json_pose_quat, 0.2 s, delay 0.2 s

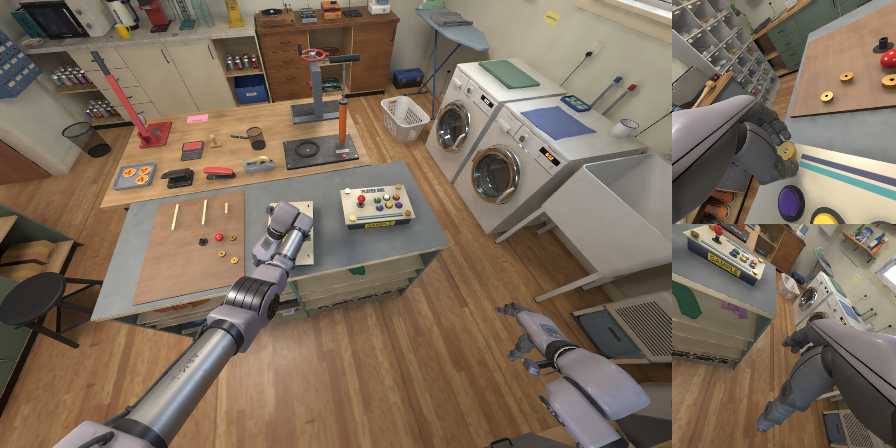R 399 -420 194, 0 0 -100, 100 0 0, 96, tips 15 -12 123, 26 105 124, 5 106 125, -16 106 122, -40 102 103. L 524 339 74, 0 7 -100, 85 -53 -4, 31, tips 15 -24 124, 23 -70 125, 5 -70 125, -11 -40 66, -27 -38 60. Base. Head 11 57. Camera 228 14 855, 53 11 -84, 20 -98 0
{"right": {"position": [0.399, -0.420, 0.194], "rotation": [0.000, -0.707, -0.707, 0.000], "gripper": 0.096, "thumb": [0.015, -0.012, 0.123], "index": [0.026, 0.105, 0.124], "middle": [0.005, 0.106, 0.125], "ring": [-0.016, 0.106, 0.122], "little": [-0.040, 0.102, 0.103]}, "left": {"position": [0.524, 0.339, 0.074], "rotation": [0.031, -0.873, -0.486, -0.018], "gripper": 0.031, "thumb": [0.015, -0.024, 0.124], "index": [0.023, -0.070, 0.125], "middle": [0.005, -0.070, 0.125], "ring": [-0.011, -0.040, 0.066], "little": [-0.027, -0.038, 0.060]}, "base": [0.000, 0.000, 0.000], "head": [0.200, 0.999]}

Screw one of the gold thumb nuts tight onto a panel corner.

{"right": {"position": [0.398, -0.421, 0.194]}, "left": {"position": [0.525, 0.339, 0.074], "rotation": [0.030, -0.894, -0.447, -0.019], "gripper": 0.023, "thumb": [0.015, -0.028, 0.124], "index": [0.023, -0.066, 0.125], "middle": [0.005, -0.066, 0.125], "ring": [-0.012, -0.040, 0.066]}, "head": [0.197, 1.000]}
